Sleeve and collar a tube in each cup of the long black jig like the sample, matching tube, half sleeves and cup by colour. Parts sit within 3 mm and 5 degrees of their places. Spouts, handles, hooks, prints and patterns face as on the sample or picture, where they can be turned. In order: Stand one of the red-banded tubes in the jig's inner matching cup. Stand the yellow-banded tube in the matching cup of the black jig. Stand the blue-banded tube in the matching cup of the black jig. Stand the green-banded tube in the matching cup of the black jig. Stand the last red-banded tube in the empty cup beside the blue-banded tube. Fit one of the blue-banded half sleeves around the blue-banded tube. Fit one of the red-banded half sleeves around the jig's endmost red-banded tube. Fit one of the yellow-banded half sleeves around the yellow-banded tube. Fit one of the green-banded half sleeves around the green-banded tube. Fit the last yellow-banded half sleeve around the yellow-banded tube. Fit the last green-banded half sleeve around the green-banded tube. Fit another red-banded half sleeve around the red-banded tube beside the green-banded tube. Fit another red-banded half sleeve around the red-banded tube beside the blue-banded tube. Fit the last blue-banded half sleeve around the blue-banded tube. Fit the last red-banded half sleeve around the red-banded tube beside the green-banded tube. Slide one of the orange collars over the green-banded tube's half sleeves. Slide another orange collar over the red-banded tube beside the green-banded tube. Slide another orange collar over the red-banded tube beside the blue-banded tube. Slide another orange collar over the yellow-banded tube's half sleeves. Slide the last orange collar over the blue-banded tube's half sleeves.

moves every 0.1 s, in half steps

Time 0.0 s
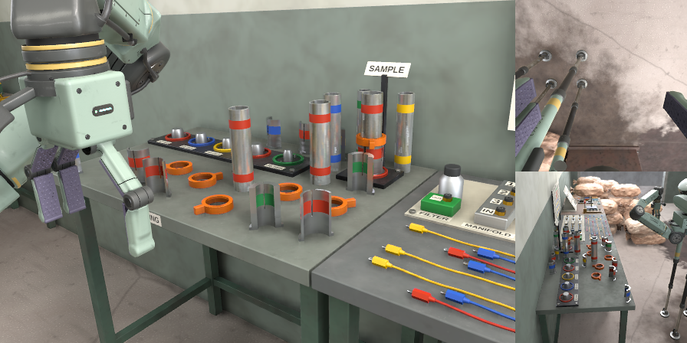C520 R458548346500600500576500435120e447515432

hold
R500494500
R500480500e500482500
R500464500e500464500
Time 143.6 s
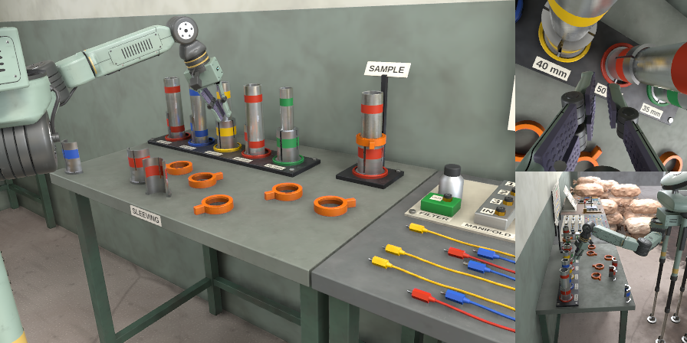C520 R467569567534592518593470479012e374537511

R406490439460450491500
R402494437459448492500
R407498438459448495500
R405500437455446497500
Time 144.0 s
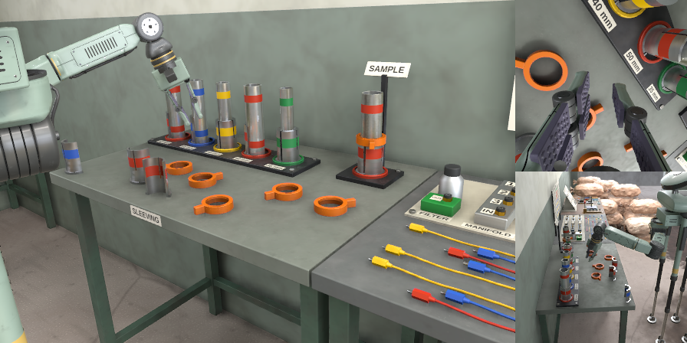C520 R447568554535594505590465524024e356538504

R407500438456448500500
R405502437454446502500
R405504437456446503500
R405506437456448506500
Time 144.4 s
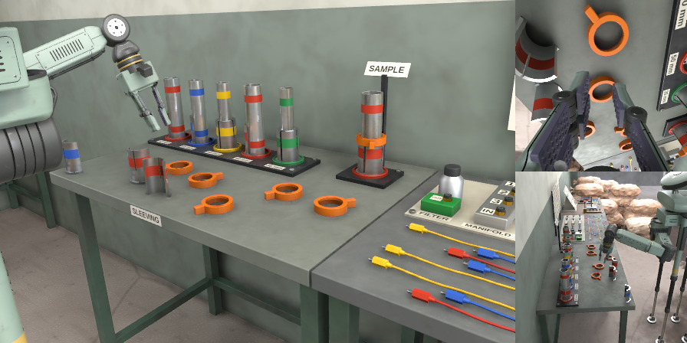C520 R427568541536593489573480566024e341540494

R412508441460452508500
R423514449464458509500
R444520462473468507500
R465522477482480504500
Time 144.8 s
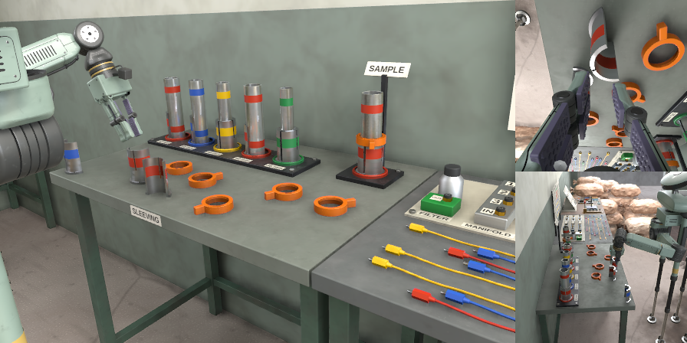C520 R413571532536591479553499585024e330541484

R485516489490492503500
hold
hold
hold
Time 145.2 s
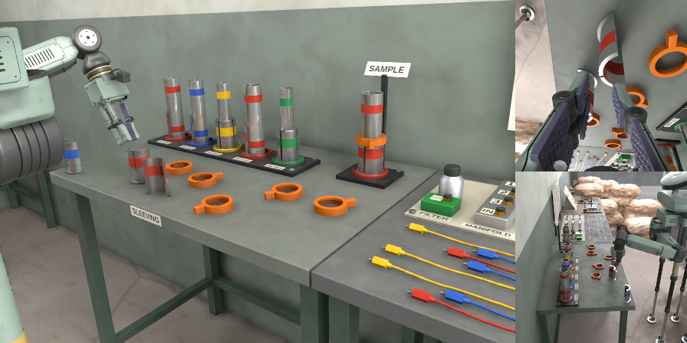C520 R412573531535591477551502586024e329542483

R500516500
R501532498
R501540498
R500538500
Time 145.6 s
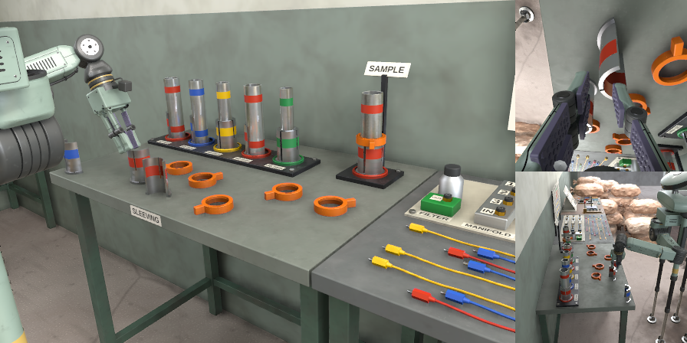C520 R412579531535591477551502586024e329545482

R500530500
R499522502
R500510500
hold
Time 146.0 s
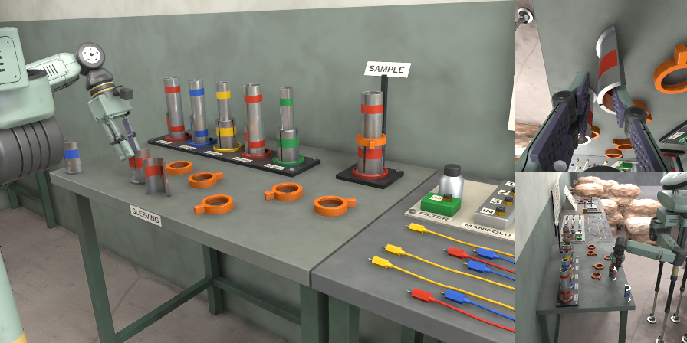C520 R412583531535591477551502586024e329547482

R500500500
R499500502498500499476
hold
R500500500500500500500
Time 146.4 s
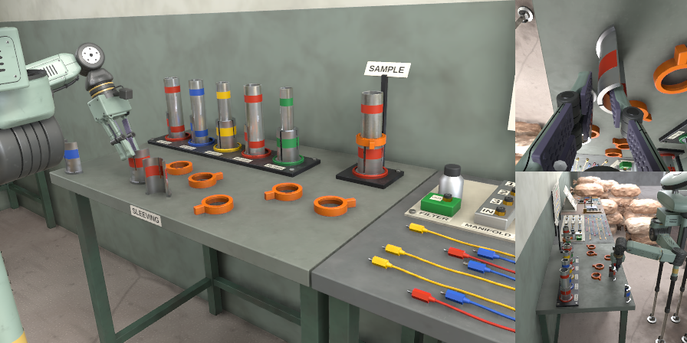C520 R412583531536590476551502586015e329548482

hold
hold
hold
hold
